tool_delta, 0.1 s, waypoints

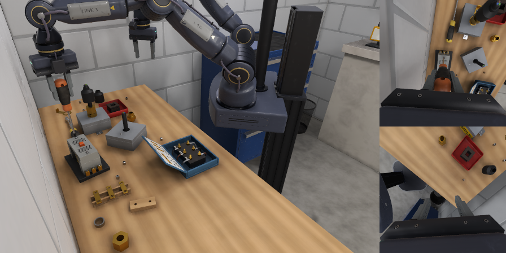R -200 348 1150, 0 100 0, -98 0 18, 62. L -378 328 704, -1 100 0, 77 1 64, 32. Base. Camera 1425, 0 53 85, 100 0 0

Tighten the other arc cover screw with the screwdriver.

R500500501500500500500 L504498508499500580468 B500500500
